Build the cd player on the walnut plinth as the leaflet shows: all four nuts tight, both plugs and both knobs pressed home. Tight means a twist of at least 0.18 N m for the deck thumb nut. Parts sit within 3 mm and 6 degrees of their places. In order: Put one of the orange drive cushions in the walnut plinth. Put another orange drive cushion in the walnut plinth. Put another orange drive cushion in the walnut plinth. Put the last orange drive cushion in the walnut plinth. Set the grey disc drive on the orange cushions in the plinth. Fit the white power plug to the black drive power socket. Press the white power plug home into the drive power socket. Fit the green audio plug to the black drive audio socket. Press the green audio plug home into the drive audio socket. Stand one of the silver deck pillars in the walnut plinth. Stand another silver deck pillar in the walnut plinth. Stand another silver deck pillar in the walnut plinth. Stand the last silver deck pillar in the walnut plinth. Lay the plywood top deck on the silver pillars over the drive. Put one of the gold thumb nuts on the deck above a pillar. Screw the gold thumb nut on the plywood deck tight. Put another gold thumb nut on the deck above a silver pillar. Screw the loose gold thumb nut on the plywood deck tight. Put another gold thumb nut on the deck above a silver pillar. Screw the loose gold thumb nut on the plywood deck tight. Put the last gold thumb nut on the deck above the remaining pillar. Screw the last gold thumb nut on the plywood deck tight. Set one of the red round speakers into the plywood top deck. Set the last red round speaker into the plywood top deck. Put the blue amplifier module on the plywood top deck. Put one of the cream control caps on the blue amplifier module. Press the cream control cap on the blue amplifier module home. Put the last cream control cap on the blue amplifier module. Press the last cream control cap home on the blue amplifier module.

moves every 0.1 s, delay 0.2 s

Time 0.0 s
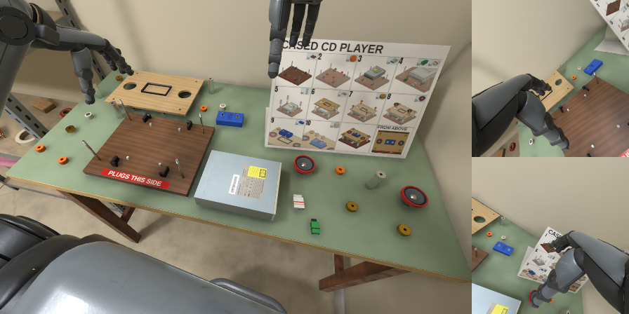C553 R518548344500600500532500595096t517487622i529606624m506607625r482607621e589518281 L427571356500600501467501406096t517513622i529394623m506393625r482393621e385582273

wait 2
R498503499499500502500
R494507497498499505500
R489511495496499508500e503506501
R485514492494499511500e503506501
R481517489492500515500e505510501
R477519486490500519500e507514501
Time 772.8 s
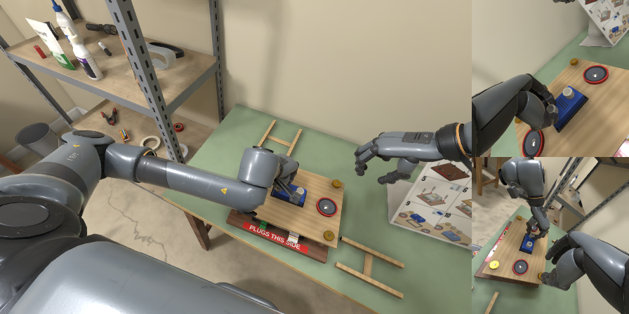C553 R576601316500600500423500563027t516525623i525569625m506569624r487540566e624573220 L533636328507600497438502422014t516470623i525439625m506440625r487458557e423587315

Lt500501500i500499500m500499500r500501500
L500499500t500502500i500498500m500498500
Lt500502500i500497500m500497500
L500499500t500505500i501493500m500492500r500500502
L500499499t501510500i501488500m500488500r500501505
L500496500t501515500i501485500m500484500r500502506
L500483503t501515500i501485500m500485500r500501506
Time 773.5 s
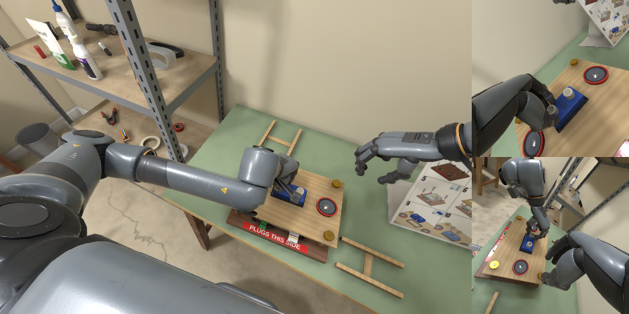C553 R576601316500600500423500563027t516525623i525569625m506569624r487540566e624573220 L533635328507600497438502422022t516474624i525435625m506435625r487458557e424587316

L499469509500501500500t500509500r500500505
L497466524500502501500
L495471539500503501500r500500502e494472511
L491476547500502501500r500500501e492472509
L486479547501500501500r500500501e490476505
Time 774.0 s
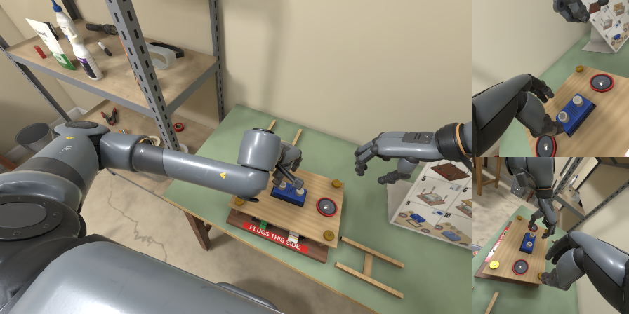C553 R576601316500600500423500563027t516525623i525569625m506569624r487540566e624573221 L533625333506600497437502423056t517490624i527416625m506417625r487460565e423582318

L476482543501497502500
L467484537501495502500
L460483529501496502500
L456480522501497502500
L455475518501499501500
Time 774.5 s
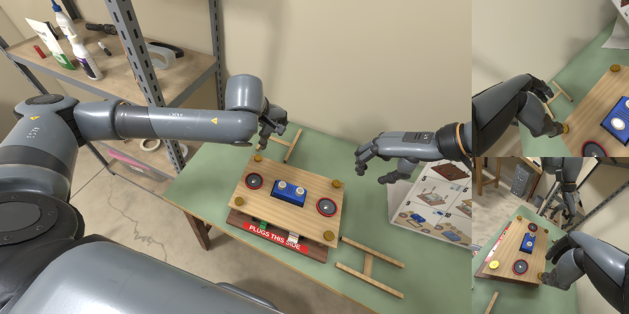C553 R576601316500600500423500563027t516525623i525569625m506569624r487540566e624573220 L522613356503600499438501421057t517490624i527416625m506416625r487460567e415569320

L456472515500502501500e470465481
L457471514500504501500e472462479
L459471513500504501500
L463478512500504501500
L471488510500504501500
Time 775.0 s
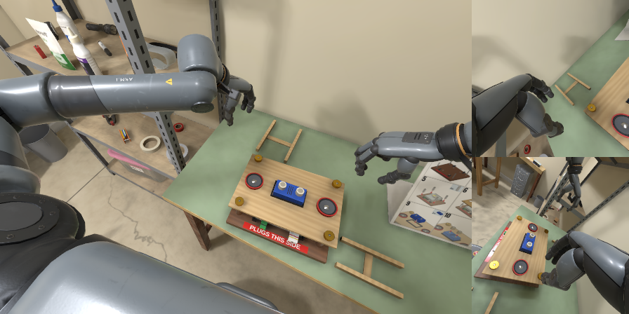C553 R576601316500600500423500563027t516525623i525569625m506569624r487540566e625573220 L498600366501600500437501422057t517490624i527416625m506416625r487460567e399552310

L483495506
hold
hold
hold
L500500500
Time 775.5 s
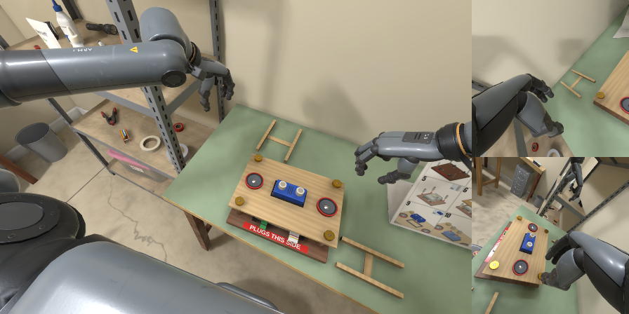C553 R576601316500600500423500563027t516525623i525569625m506569624r487540566e625573221 L486593370500600500434500425057t517490624i527416625m506416625r487460567e393543302

hold
hold
hold
hold
hold
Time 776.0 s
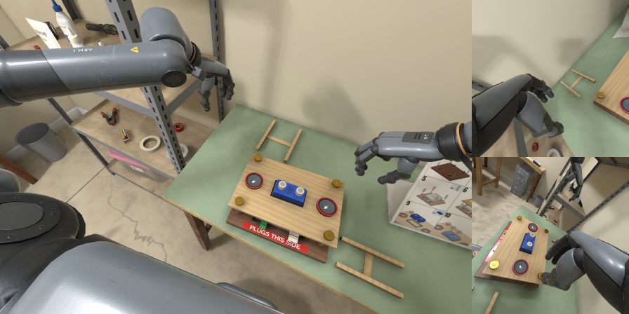C553 R576601316500600500423500563027t516525623i525569625m506569624r487540566e625573221 L486593370500600500434500425057t517490624i527416625m506416625r487460567e393543302

hold
hold
hold
hold
hold
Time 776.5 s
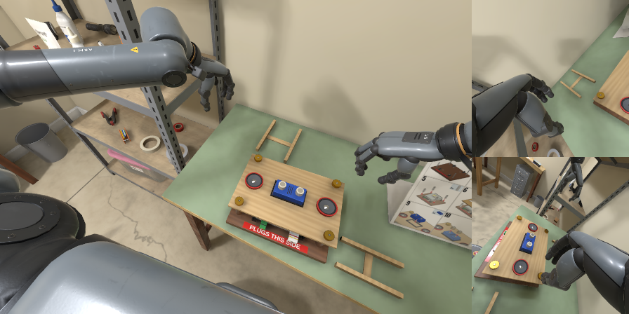C553 R576601316500600500423500563027t516525623i525569625m506569624r487540566e624573221 L486593370500600500434500425057t517490624i527416625m506416625r487460567e393543302

done
